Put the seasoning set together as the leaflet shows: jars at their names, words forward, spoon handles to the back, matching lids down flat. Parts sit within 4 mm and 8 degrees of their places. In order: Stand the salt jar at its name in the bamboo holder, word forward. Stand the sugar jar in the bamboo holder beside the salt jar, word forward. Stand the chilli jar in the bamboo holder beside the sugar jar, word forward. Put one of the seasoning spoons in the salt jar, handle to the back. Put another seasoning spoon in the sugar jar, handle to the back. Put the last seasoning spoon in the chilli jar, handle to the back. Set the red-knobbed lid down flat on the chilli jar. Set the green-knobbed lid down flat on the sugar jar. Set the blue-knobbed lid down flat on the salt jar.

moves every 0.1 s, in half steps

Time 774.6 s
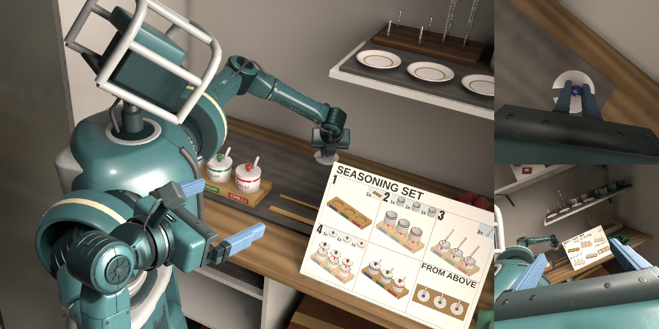C533 R498627421568515572571511431110e462692365 L568745648508583556599499487018e499661617

L428444499499546502500
L412450502499554502500
L399460502499564502500
L390476502500570500500
L385490499500574500500
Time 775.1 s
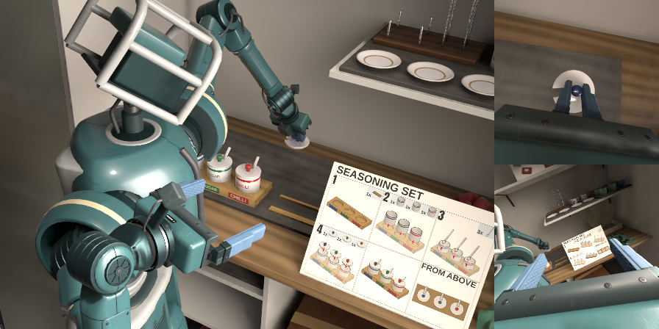C533 R498627420568515572571511431110e462692365 L544732648536583543576500435018e482625611

L380500494499576502500
L377506492499576502500
L375506491500578500500e398508486
L375504491500580500500e448500487
L378500495503580499500e487496495
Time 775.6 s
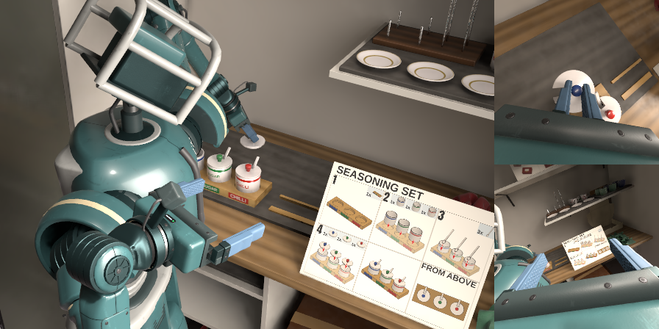C533 R497627421568515572571511431110e462692365 L511733646555583506512499401018e452626609

L375500496503578499500e515502506
L374500497503578499500e534512516
L376502498503578499500e544526524
L388510501503570499500e547542530
L406520501502558501500e543550530
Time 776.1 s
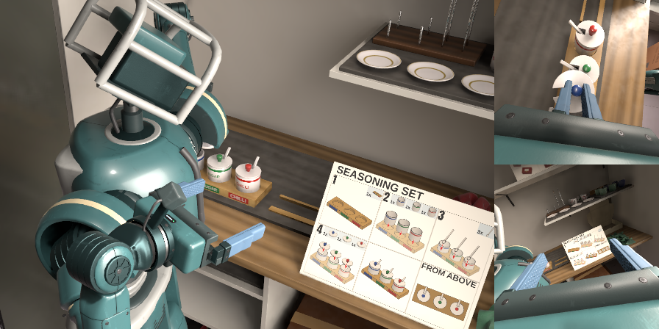C533 R498627421568515572571511431110e462692365 L476734644546583468444500417018e459631613

L436522501502542501500e510542519
L463520501502524501500e469530506
L483514502502510501500e467516498
hold
L501500503
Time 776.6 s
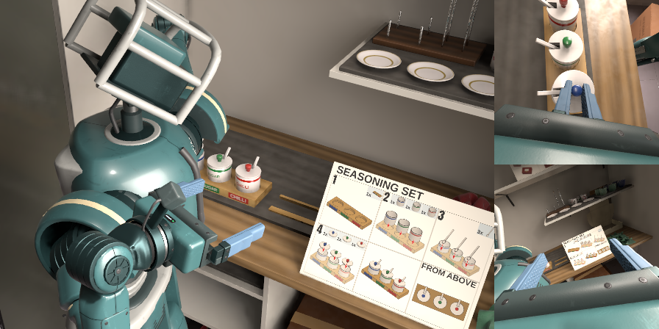C533 R497627421568515572571511431110e462692365 L466738644538583459427500431018e456638615

hold
hold
L501496503500502500500
L503494504499504502500e517498502
L503492504e523496503
